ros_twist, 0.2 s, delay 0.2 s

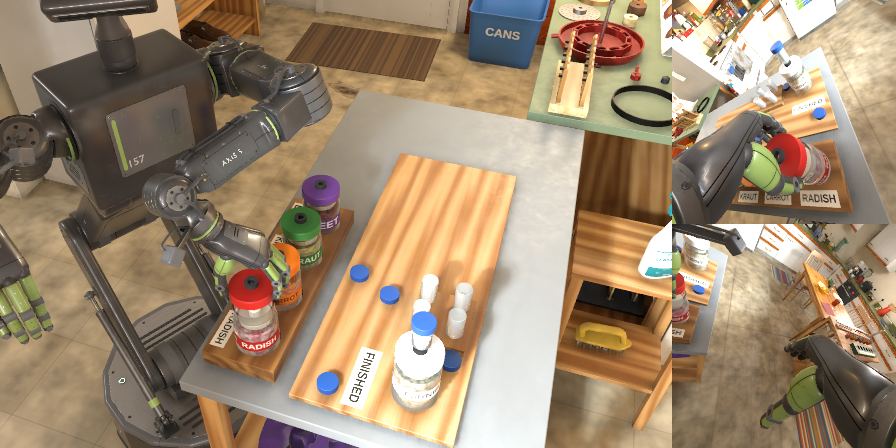R 359 -352 280, 0 0 -100, 100 0 0, 96, tips 15 -12 123, 21 106 124, 4 106 125, -13 107 122, -28 104 102. L 468 -49 171, 0 0 -100, -65 -76 0, 72, tips 15 -4 124, 21 -89 125, 4 -92 125, -12 -90 122, -27 -87 109. Base. Camera 1112 -414 991, -56 48 -68, 65 76 0

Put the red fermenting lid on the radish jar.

right_twist: {linear: {x: 0.001, y: -0.002, z: -0.001}, angular: {x: 0.00, y: 0.00, z: 0.00}}
right_gripper: {position: 0.096}
right_thumb: {thumb_x: 0.000, thumb_y: 0.000, thumb_z: 0.000}
right_index: {index_x: 0.000, index_y: 0.000, index_z: 0.000}
right_middle: {middle_x: 0.000, middle_y: 0.000, middle_z: 0.000}
right_ring: {ring_x: 0.000, ring_y: 0.000, ring_z: 0.000}
right_little: {little_x: 0.000, little_y: 0.000, little_z: 0.000}
left_twist: {linear: {x: 0.003, y: -0.002, z: -0.056}, angular: {x: 0.03, y: 0.00, z: 0.00}}
left_gripper: {position: 0.057}
left_thumb: {thumb_x: 0.000, thumb_y: 0.000, thumb_z: 0.000}
left_index: {index_x: 0.000, index_y: 0.000, index_z: 0.000}
left_middle: {middle_x: 0.000, middle_y: 0.000, middle_z: 0.000}
left_ring: {ring_x: 0.000, ring_y: 0.000, ring_z: 0.000}
left_little: {little_x: 0.000, little_y: 0.000, little_z: 0.000}
cmd_vel: {linear: {x: 0.000, y: 0.000}, angular: {z: 0.00}}
